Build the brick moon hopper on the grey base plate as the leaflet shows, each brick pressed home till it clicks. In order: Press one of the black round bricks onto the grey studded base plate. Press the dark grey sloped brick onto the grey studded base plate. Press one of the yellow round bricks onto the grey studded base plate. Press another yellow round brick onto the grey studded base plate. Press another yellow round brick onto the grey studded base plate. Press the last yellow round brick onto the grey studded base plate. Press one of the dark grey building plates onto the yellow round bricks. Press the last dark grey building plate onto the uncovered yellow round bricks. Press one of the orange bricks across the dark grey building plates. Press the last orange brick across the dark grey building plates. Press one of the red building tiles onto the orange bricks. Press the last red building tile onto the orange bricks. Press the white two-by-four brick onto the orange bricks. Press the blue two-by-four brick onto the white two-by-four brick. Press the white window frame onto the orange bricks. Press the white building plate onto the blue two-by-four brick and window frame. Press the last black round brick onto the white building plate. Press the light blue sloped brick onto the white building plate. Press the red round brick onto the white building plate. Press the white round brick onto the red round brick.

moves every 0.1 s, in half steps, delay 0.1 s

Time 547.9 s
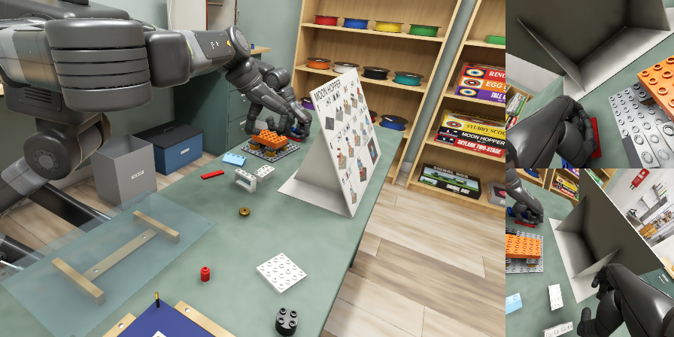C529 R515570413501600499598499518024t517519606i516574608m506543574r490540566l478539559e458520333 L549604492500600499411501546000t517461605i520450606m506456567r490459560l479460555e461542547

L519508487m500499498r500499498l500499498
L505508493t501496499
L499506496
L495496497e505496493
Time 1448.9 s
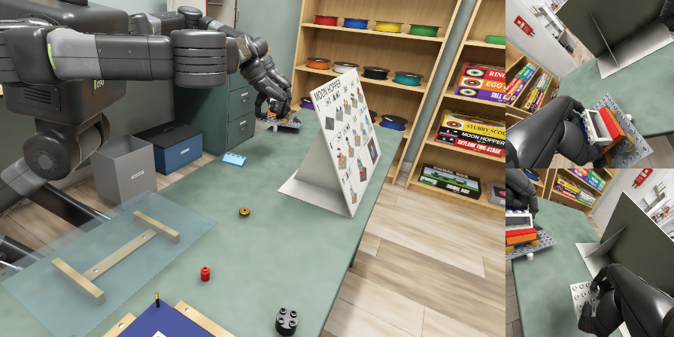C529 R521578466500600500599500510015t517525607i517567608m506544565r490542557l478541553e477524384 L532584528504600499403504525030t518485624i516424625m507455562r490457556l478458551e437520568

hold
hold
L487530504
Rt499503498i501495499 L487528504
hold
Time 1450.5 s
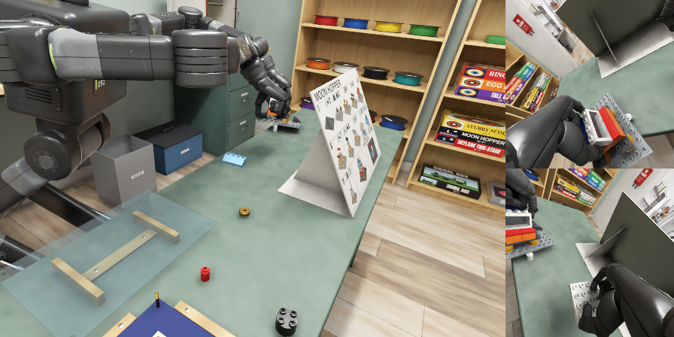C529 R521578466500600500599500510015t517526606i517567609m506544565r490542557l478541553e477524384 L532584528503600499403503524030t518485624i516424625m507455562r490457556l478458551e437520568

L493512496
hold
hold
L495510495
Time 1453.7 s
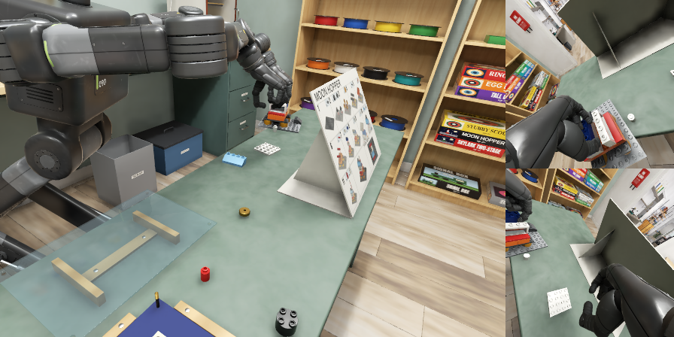C529 R517567459501600500599499510007t517529606i518560608m507543572r490540564l479539558e475518375 L532581529500600500403500524017t515476624i515431625m506457574r490460566l479461560e437519568

R487498475t500504500i500495500 Lt500516500i500485500
Rt500504500i501495500 Lt500517500i500483500
Ri501495500 Lt500516500i500484500
R496502499t500503500 Li500490500
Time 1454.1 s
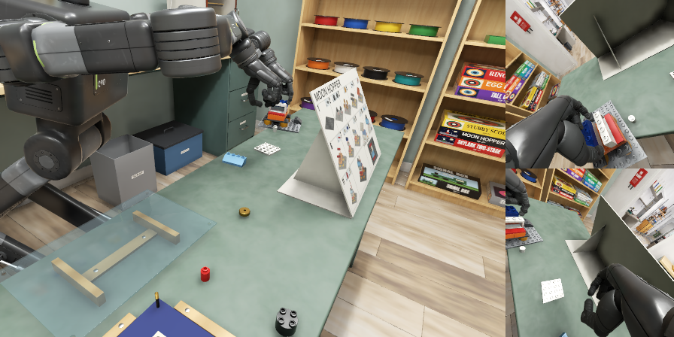C529 R513565452500600500599500510000t517535607i519554608m507543574r490540566l479539559e474516368 L532580529500600500403500524040t515491625i515415625m506457574r490460566l479461560e437518568

Rt500503500
Rt500503500
R500500500t500498500i499508500 L496500499
R503502507t500492500i498513500 L499500504500502500500
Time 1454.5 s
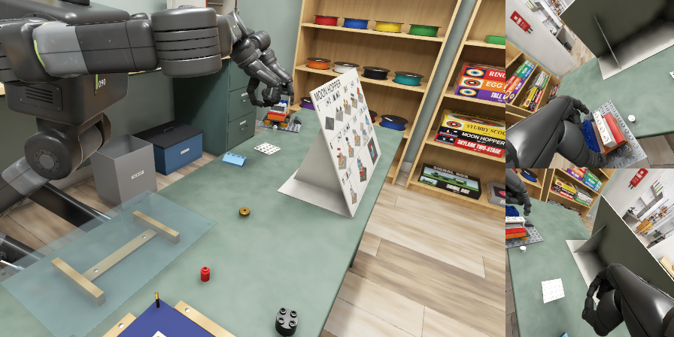C529 R513565452500600500599500510000t517538607i520551608m507543574r490540566l479539559e474516368 L532579528500600500403500524056t515502624i515405625m506457574r490460566l479461560e437518568

R508506522t500486500i498517500 L500500508
R516520544t499485501i498516500 L502502511
R523542558t499489500 L503506515
R523574558500498500500 L503514515
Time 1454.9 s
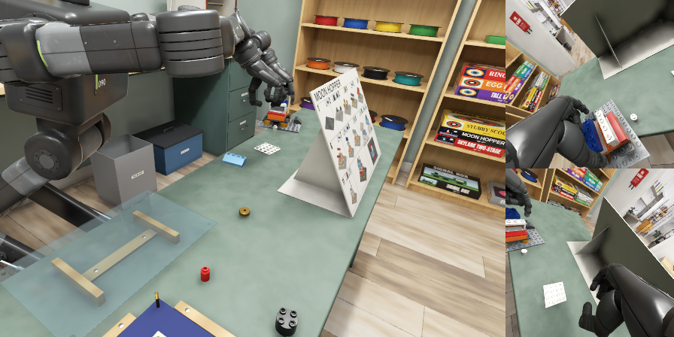C529 R515566456500600500599500510016t517525607i517569608m507543574r490540566l479539559e475517373 L533579530500600500403500525056t515502624i515405625m506457574r490460566l479461560e437519568

R518596544e509554569 L502518513
R508604522e504556550 L499516506
R501588506e502550533 L498512500
R496556497e500536520
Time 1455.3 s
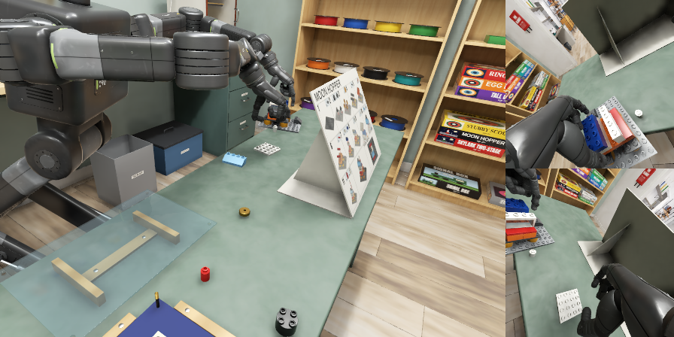C529 R520583466500600500599500511024t516520607i517574608m507543574r490540566l479539559e477526383 L534582534500600499403500525056t515502624i515405625m506457574r490460566l479461560e437520568

R496530497
L495500497
hold
hold
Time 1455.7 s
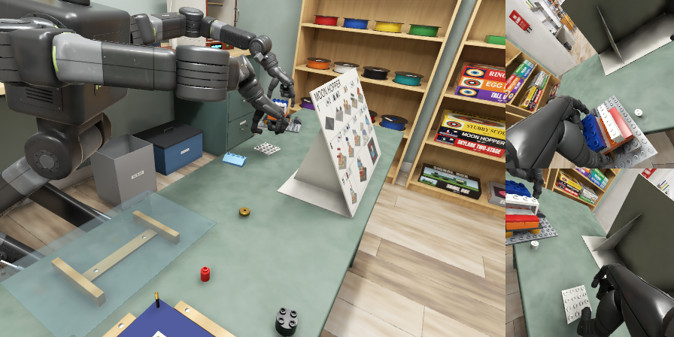C529 R520591466500600500599500511024t516520607i517574608m507543574r490540566l479539559e477531384 L534583533500600500403500525056t515502624i515405625m506457574r490460566l479461560e437520568

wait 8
Lt500496500i500504500
Li500505500
Lt500496500
Lt500496500i500504500
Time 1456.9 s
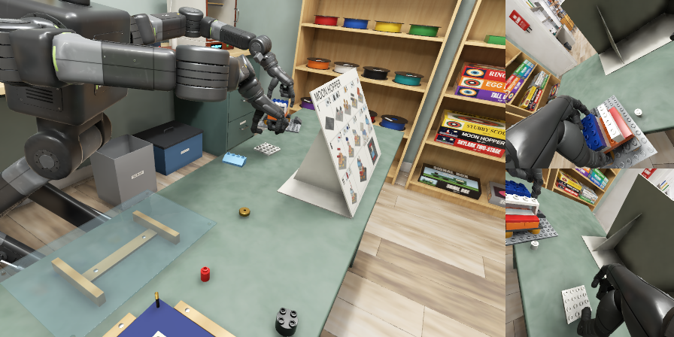C529 R520591466500600500599500511024t516520607i517574608m507543574r490540566l479539559e477531384 L534583534500600500403500525050t515498625i515409625m506457574r490460566l479461560e437520568

Lt500496500i500505500
R496502497 Lt500496500
Lt500496500i500505500
Lt500496500i500505500
Lt500501500i500505500
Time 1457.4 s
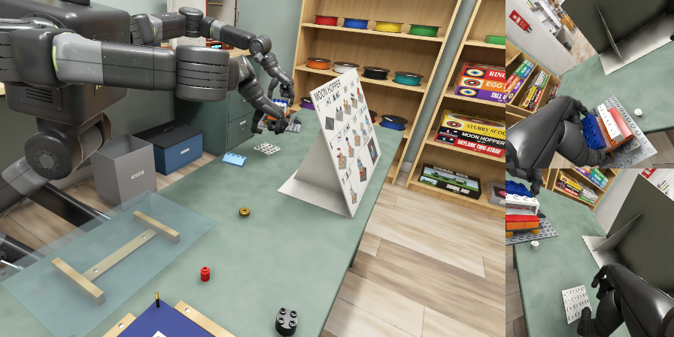C529 R520591466500600500599500511024t516520607i517574608m507543574r490540566l479539559e477531384 L534583534500600500403500525043t515494625i515415625m506457574r490460566l479461560e437520568

Lt500499500i500501500
Lt500492500i500507500m501500499r500500499l500500499
Lt501484499i501513499m501500497r500500497l500500497
Lt501482499i502517498
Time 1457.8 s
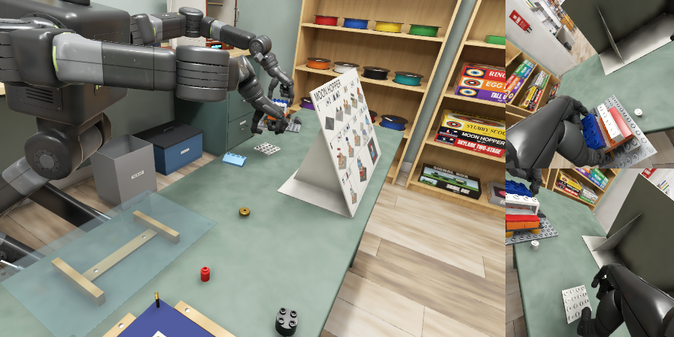C529 R520591466500600500599500511024t516520607i517574608m507543574r490540566l479539559e477531384 L534583534500600500403500525041t515493625i515417626m506457574r490460566l479461560e437520568

Lm500500497r500500497l501500497
Lt501481498i502519497m500500497r500500497l501499498
Lm500500497l501499498
L495498495i501518498m500500497r500500497l500500498
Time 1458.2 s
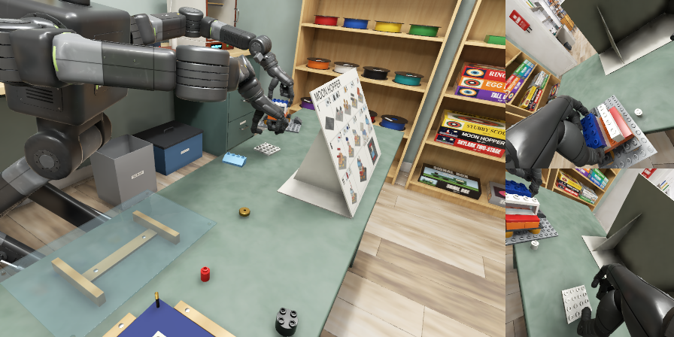C529 R520591466500600500599500511024t516520607i517574608m507543574r490540566l479539559e477531384 L534583534500600500403500525039t515491624i516419625m507457570r490460561l479460556e437520568

Lm500500497l500500498
Lm500500497r500499497l500500498
hold
Lm500500497r500499498l500499498
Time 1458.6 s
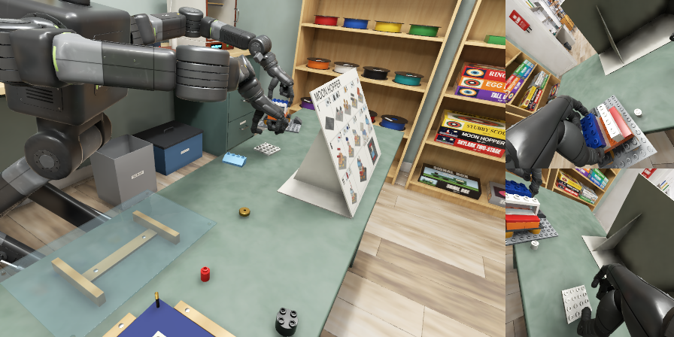C529 R520591466500600500599500511024t516520607i517574608m507543574r490540566l479539559e477531384 L534583533500600500403500525039t515491624i515418625m507456566r490459558l479460553e437520568

R498502498 L496500497
R498508498 L498500498
R498518498 L505498497m500499499r499499499l500499499
R498532498 L513498496502498500500
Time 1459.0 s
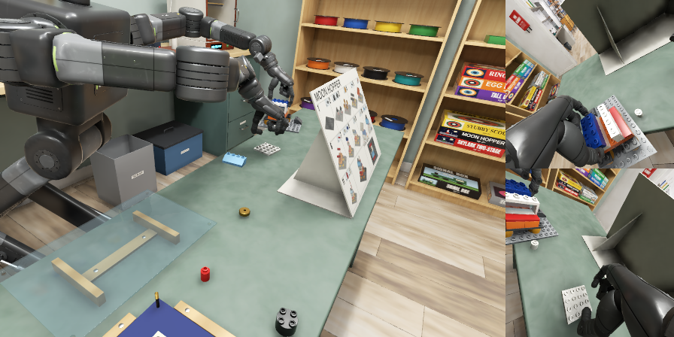C529 R520592466500600500599500511024t516520607i517574608m507543574r490540566l479539559e477531384 L534583534500600500403500525039t515491624i515418625m507456563r490459557l478459552e437520568

R499542496 L521498498
R499544496 L531498498500494500500
R499540496t500502500i500498500 L537498497500490498500
R498532498t500505500i500495500 L540498494500486498500
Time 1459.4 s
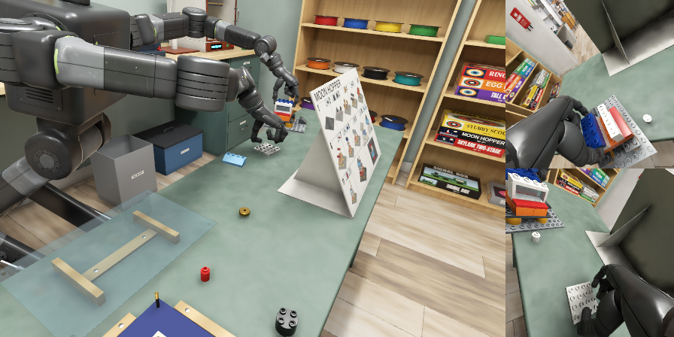C529 R520600466500600500599500511024t516520607i517574608m507543574r490540566l479539559e477535384 L540583534500600500402500522039t515491624i515418625m507456563r490458556l478458551e441520566

R496522497t501505500 L539498489500482500500
R496512497i501495500 L536498485500476500500e546494462
Ri501495500e500500520 L530498481502468498500e547490460
Rt501502500i501495500 L526498481502462498500e547492458
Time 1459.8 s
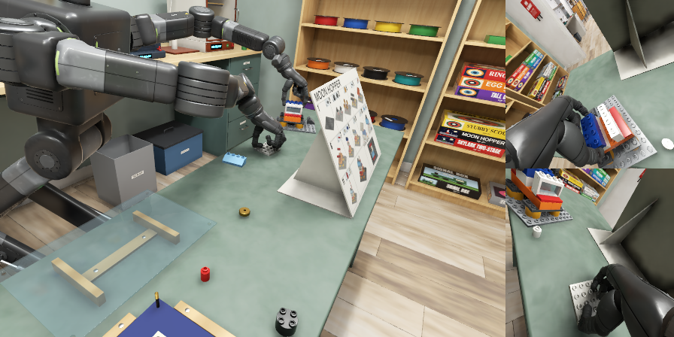C529 R520603466500600500599500511016t517525606i517568608m507543574r490540566l479539559e476538385 L548583532500600500400500508039t515491624i515418625m507456563r490458556l478458551e449518560

Rt500502500i500499500 L524500480500460500500e543494458
Rt500500499i500498499 L520500480500458500500
Rt500502499i500496498m500500498r500500498l500501498 L516500479500456500500
Rm500500497r500500497l501500497 L511498478500456500500
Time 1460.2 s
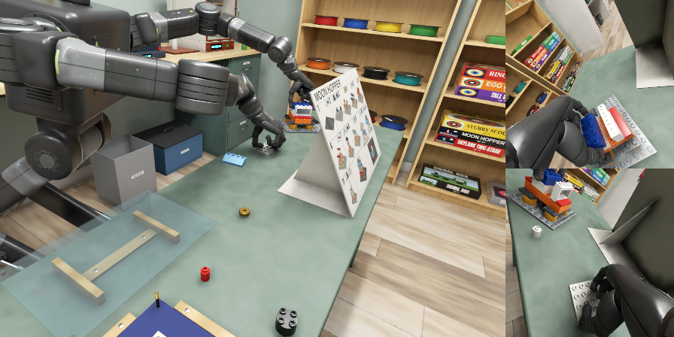C529 R520603466500600500599500511015t517525606i517567608m507543574r490540566l479539559e477537385 L554583529500600500402500480039t515491624i515418625m507456563r490458556l478458551e456515553

Rt500503499i501495498m500500497l501500497 L507500475500454500500
Rm500500497r500500497l501500497 L505500473502454500500
Rm500500497r500500497 L504500470502454500500
L500498480500468500500
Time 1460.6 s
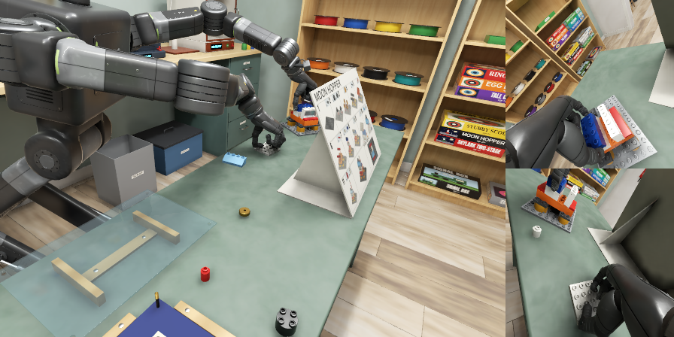C529 R520603466500600500599500511015t517525606i517567608m507543570r490540562l479539556e477537385 L556583524500600500413500450039t515491624i515418625m507456563r490458556l478458551e462514545

Rm500500497r500500497l500500498 L498498489
hold
hold
Rm500501498r499501498l500501499
hold
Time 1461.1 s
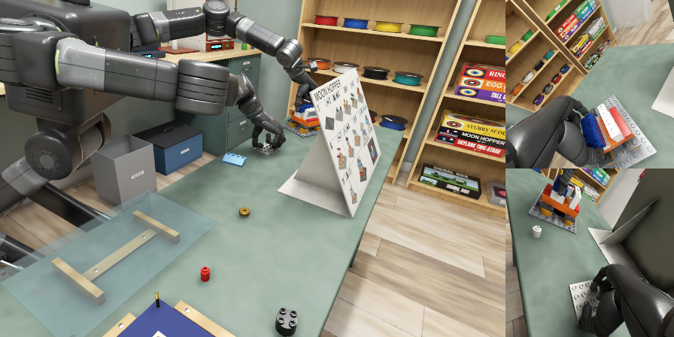C529 R520603466500600500599500511015t517525606i517567608m507544565r490540558l479540553e477537385 L556583523500600500419500442039t515491624i515418625m507456563r490458556l478458551e465513541

hold
R496500497
R496496497r500502499l500501499
R496492497
R496486497 L495498497500498500500
R496484497 L495498493500494500500
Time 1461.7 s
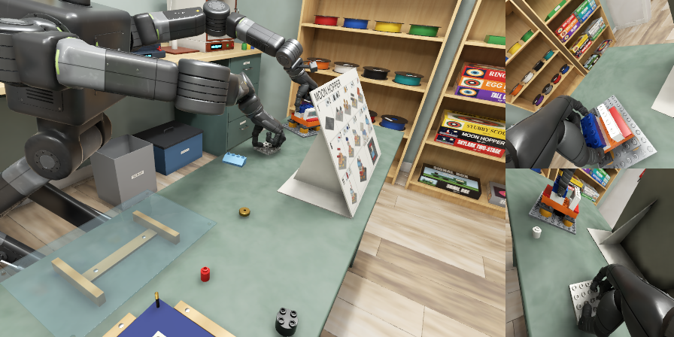C529 R520602466500600500599500511015t517525607i517567608m507544565r490542557l478541552e477537385 L557583523500600500419500442039t515491624i515418625m507456563r490458556l478458551e465513541

R497482495 L496500489500488500500
R492464488 L497500483502482500500e521504465
R487442475 L496500479502478500500e524504460
R474424454 L493496472500474500500
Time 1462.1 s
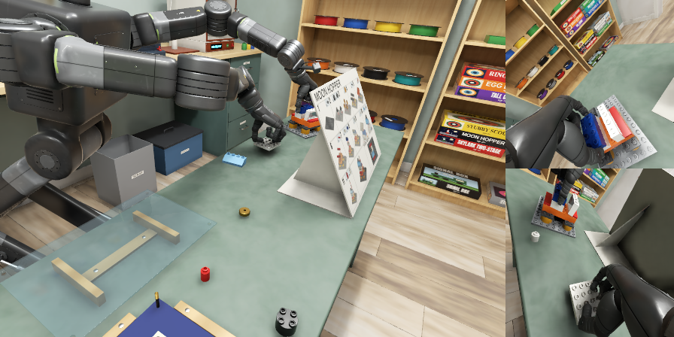C529 R520596465500600500599500511015t517525607i517567608m507544565r490543557l478541552e477535384 L557583521500600500425500434039t515491624i515418625m507456563r490458556l478458551e467513538

R462424433 L487500463500472500500
R456440422e490462435 L481500449500474500500
R454460415e487472432 L473500440500476500500
R454480413e483484431 L467500439500482500500
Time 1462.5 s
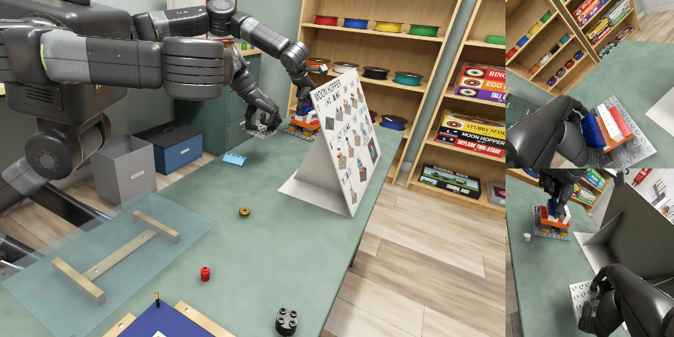C529 R513583452501600501599499511015t517525607i517567608m507544565r490543557l478541552e476526370 L554583513500600500438500422039t515491624i515418625m507456563r490458556l478458551e470512531

R454494415e479496431 L465500442500490500500
R454500415e475500432 L465498442
R452502415e471500431 L462498444
R452504413e466502432 L461500441
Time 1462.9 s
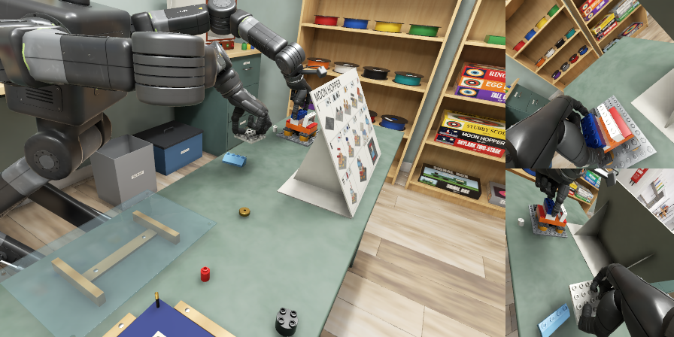C529 R504581435500600501599499511015t517525607i517567608m507544565r490543557l478541552e470524353 L548583501500600500443500418039t515491624i515418625m507456563r490458556l478458551e472510526

R454502415e462500433 L460500443
R458502422e461500437 L460500445
R462502433e465500450 L458500447
R474502454 L457500449
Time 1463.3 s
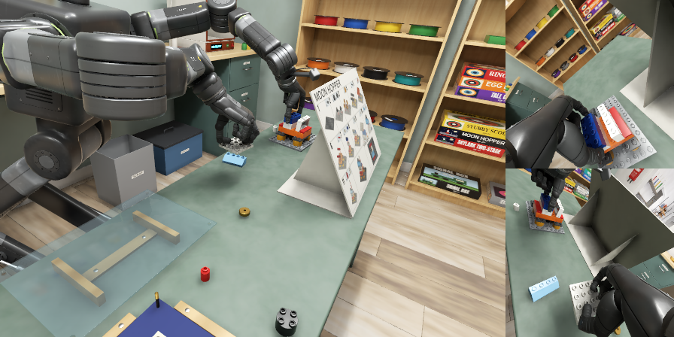C529 R495581419500600501599500511015t517525607i517567608m507544565r490543557l478541552e461524337 L541583490500600500443500418039t515491624i515418625m507456563r490458556l478458551e473509523

R487502475 L457498451500502500500
R494502491 L454500452
L452500454500504500500
L450500453500504502500
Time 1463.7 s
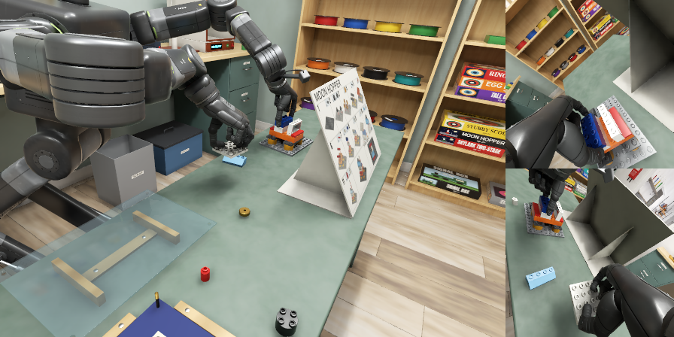C529 R493581415500600500599500511015t517525607i517567608m507544565r490543557l478541552e456524331 L532583481500600500442500418039t515491624i515418625m507456563r490458556l478458551e473507520

L450500455500506502500
L454500462500506500500e502496488
R498502498 L458500467500506500500
L464500475
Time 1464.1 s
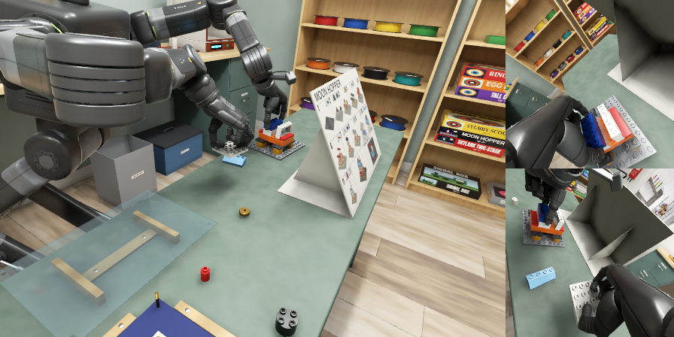C529 R493581415500600500599500511015t517525607i517567608m507544565r490543557l478541552e456524331 L523583473500600500439500421039t515491624i515418625m507456563r490458556l478458551e474506517

L471500480500504500500
L480498486500504500500
L487498491
L493500495
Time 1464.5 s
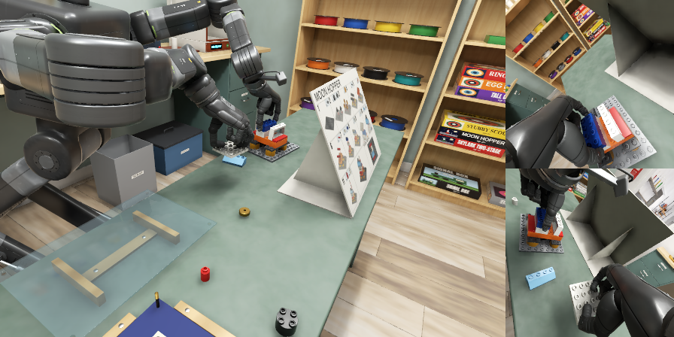C529 R493581415500600500599500511015t517525607i517567608m507544565r490543557l478541552e456524331 L518583469500600500437500422039t515491624i515418625m507456563r490458556l478458551e474505516

L495502497
L496502497
hold
hold
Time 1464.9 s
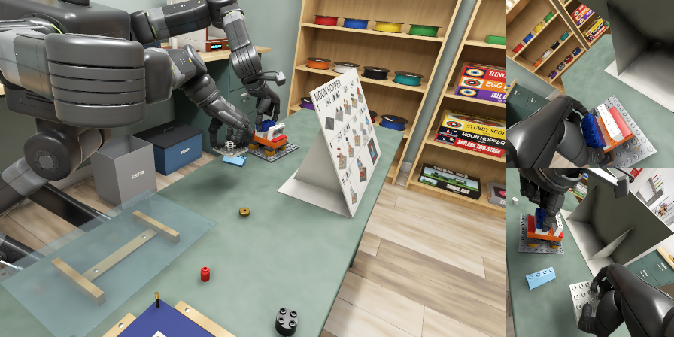C529 R493581415500600500599500511015t517525607i517567608m507544565r490543557l478541552e456524331 L518583469500600500437500422039t515491624i515418625m507456563r490458556l478458551e474505516

hold
hold
L498500500
hold
hold
L498500498
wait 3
Lt501491500i501510500
Lt499500500i500501500
Lt500501500i500499500
Lt500501500i500498500
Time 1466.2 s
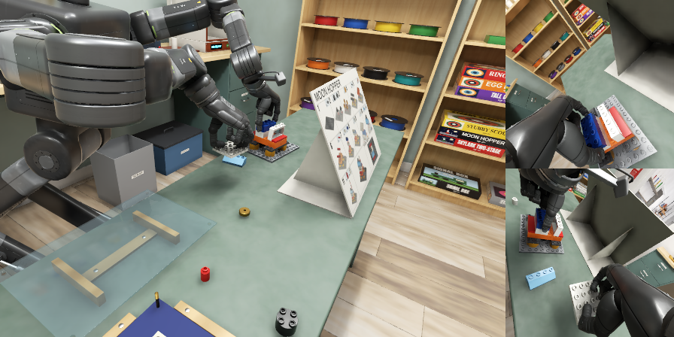C529 R493581415500600500599500511015t517525607i517567608m507544565r490543557l478541552e456524331 L518583469500600500437500422041t515492624i515417626m507456563r490458556l478458551e474505516

Lt500502500i500498500
Lt500502500i500498500
Lt500507500i500492500m500501504r500500503l501502502
Lt500506500i500492500m500502507r500501504l501502503
Lt500504500m500502507r501503505l501502506
Lm500500506r500501506
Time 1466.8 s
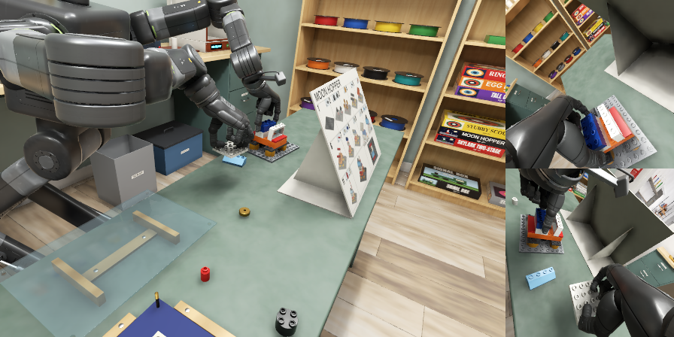C529 R493581415500600500599500511015t517525607i517567608m507544565r490543557l478541552e456524331 L518583469500600500437500422051t515499625i515409626m507457567r490458559l479460553e474505516

Lm500499505
Lr500499503l500500502
Lr500500502l500500502
hold
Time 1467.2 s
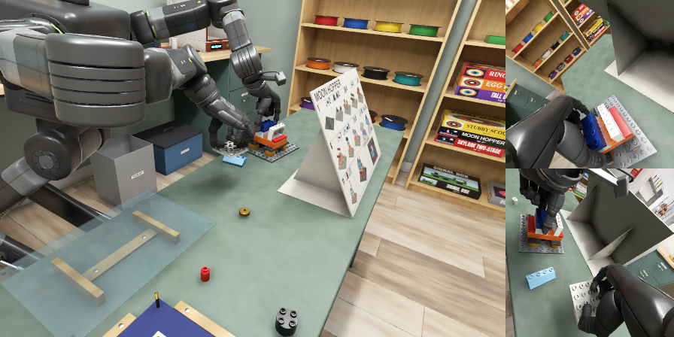C529 R493581415500600500599500511015t517525607i517567608m507544565r490543557l478541552e456524331 L518583469500600500437500422053t515500625i515407626m507457574r490460565l479461558e474505516

L498498498
L501496494
L509492487500502500500
L516490479
L522492474
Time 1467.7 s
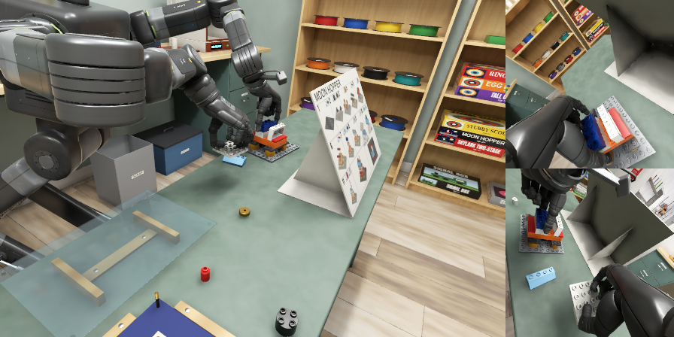C529 R493581415500600500599500511015t517525607i517567608m507544565r490543557l478541552e456524331 L519582468500600500437500423053t515500625i515407626m507457574r490460566l479461559e474505515

L524496470
L519498475
L512500482
L504500491
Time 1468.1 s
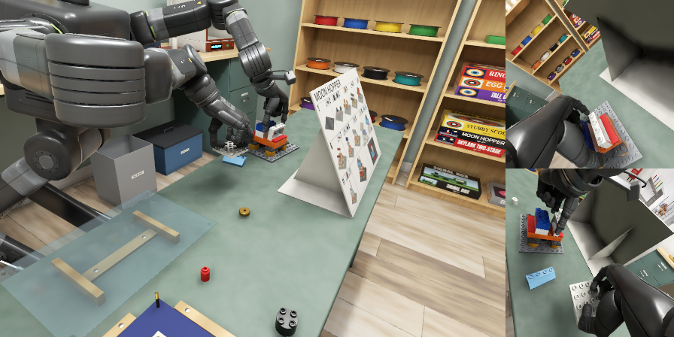C529 R493581414500600500599500511015t517525607i517567608m507544565r490543557l478541552e456524331 L524581463500600500436500423053t515500625i515407626m507457574r490460566l479461559e475506510

hold
hold
hold
L498502498
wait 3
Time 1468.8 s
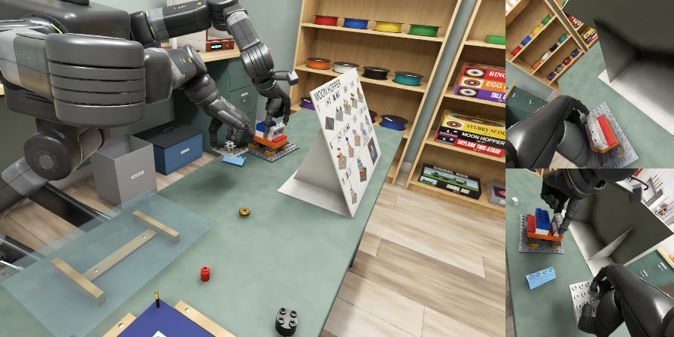C529 R493581415500600500599500511015t517525607i517567608m507544565r490543557l478541552e456524331 L525581462500600500436500423053t515500625i515407626m507457574r490460566l479461559e476506509

L498500500t500498500i500501500
Lt500496500i500504500
L500500500t500496500
Lt500496500i500504500
Lt500496500i500504500
Lt500496500
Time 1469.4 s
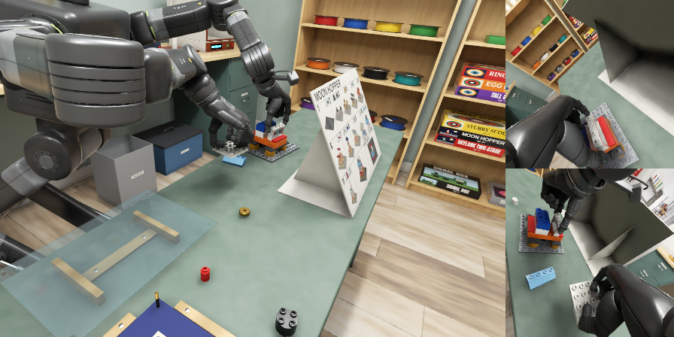C529 R493581415500600500599500511015t517525607i517567608m507544565r490543557l478541552e456524331 L525581463500600500436500423047t515496625i515411626m507457574r490460566l479461559e476506509

Lt500496500i500504500
Lt500496500i500504500
Lt500496500i500499500
Lt500501500i500500499
Lt500496500i500505500m500500499r500500499
L496502497t500486499i501515499m500500497r500500498l500500498
L494502499t501473496i502527497r500500497
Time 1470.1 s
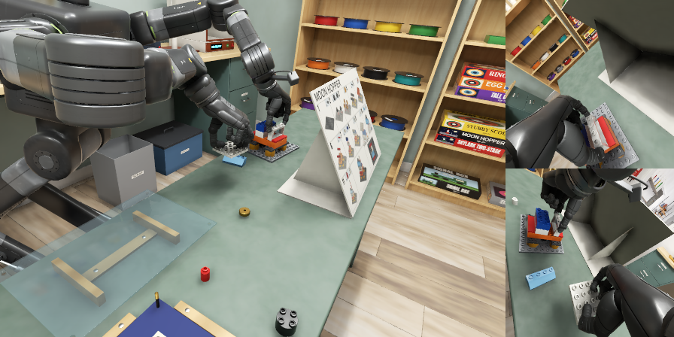C529 R493581415500600500599500511015t517525607i517567608m507544565r490543557l478541552e456524331 L525581463500600500436500423040t515491625i515415625m507457573r490460565l479461559e476506509

L494504499t503465493i504535493m500500497r500500497l501500497
L494506501m500500497r500500497
L496510501t503463491i504537491m500500497r500500497l501499498
L496514499m500500497r500500497l501499498
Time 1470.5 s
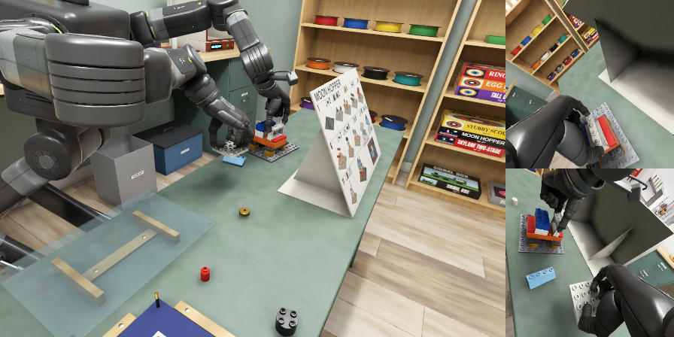C529 R493581415500600500599500511015t517525607i517567608m507544565r490543557l478541552e456524331 L525581463500600500436500423037t516489625i517417626m507456569r490460562l479461556e476506509

L496518499i502537491m500500497l500500498e503506496
L498520500m500500497r500499497l500500498e502508500
Rt499503498i500495499 L498520500e504514503
Lm500499497l500499498
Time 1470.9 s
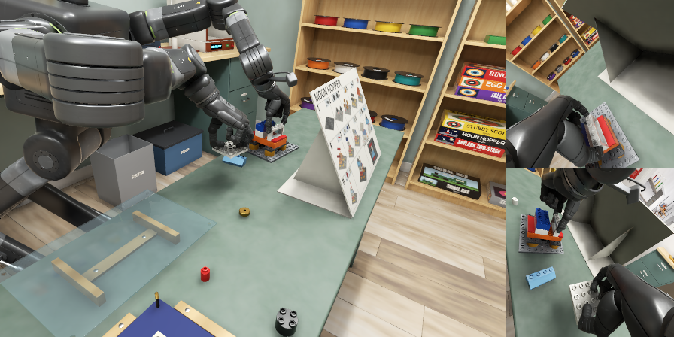C529 R493581414500600500599500511015t517525607i517567608m507544565r490543557l478541552e456524331 L525582463501600500436500423037t514489624i514417625m507456566r490459558l479460553e475506509

hold
Lr499499499
hold
hold
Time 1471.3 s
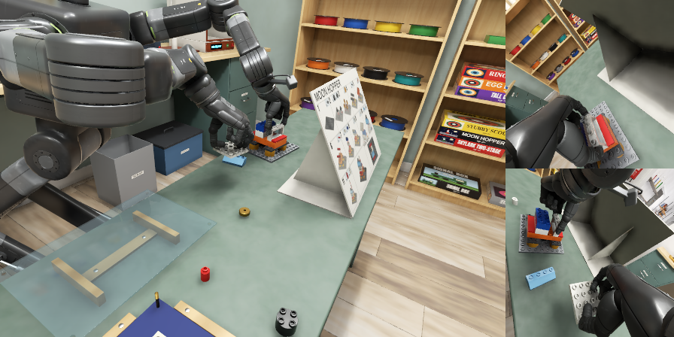C529 R493581415500600500599500511015t517526606i517567609m507544565r490543557l478541552e457524331 L525583463500600500436500423037t515489624i514417625m507455563r490459557l478459552e476507509

Rt501503499i501494497 Lr500499499l500499499
Rt501503500i501496499
Rt501500502i500499501m500499509r500498509l501498508
Rt500503502i500497502
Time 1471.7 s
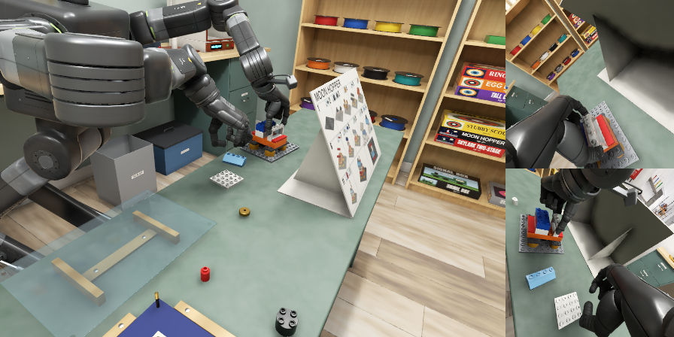C529 R493581415500600500599500511007t517530605i518560606m507544565r490542557l478541552e456524331 L525583463500600500436500423037t515489624i514417625m507455563r490458556l478458551e476507509

Rt500504501i500496501
Rt500505500i500495500
Rt500504500i501495500
Rt500504500i501495500
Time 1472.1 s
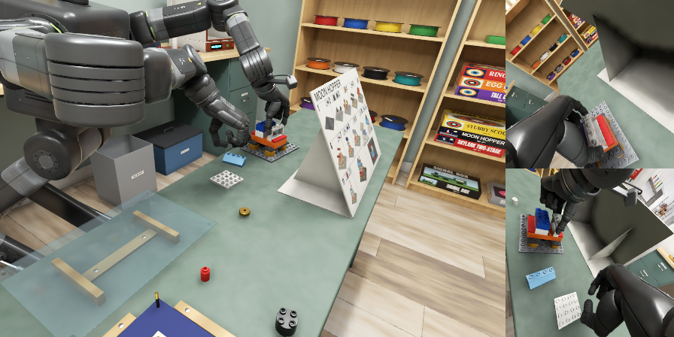C529 R493581415500600500599500511001t517534607i519556608m507543574r490541566l479539560e456524331 L525583463500600500436500423037t515489624i514417625m507455563r490458556l478458551e476507509

Ri500495500
Rt500503499
Rt500503500 Lt502472495i504528495
R498498498t500504500 L496502497t500490499i501510499
R498496498t500504500i500500499 Lt500501500i500499500
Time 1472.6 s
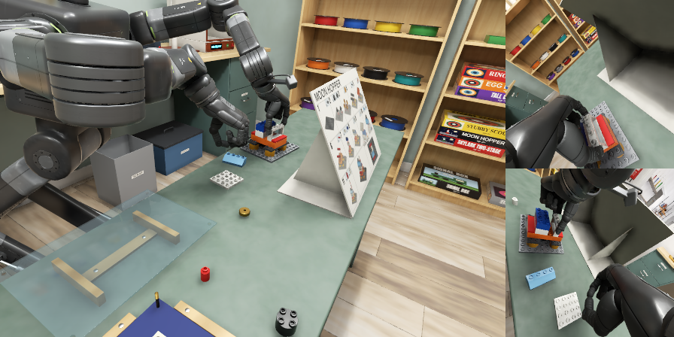C529 R493581415500600500599500511000t517538607i519551608m507543574r490541566l479539560e456524331 L525583463500600500436500423037t515489624i514417625m507455563r490458556l478458551e476507509

Rt500500499i500499499 Li499499500
Rt501502498i501497498m500500499r500500499l500500499 Lt500502500i500499500
Rm500500497r500500497l500500497 Lt500502500i500499500
Rt501504498i501496498 L498500500t500506500i500495500m500500502r500501501l500501501
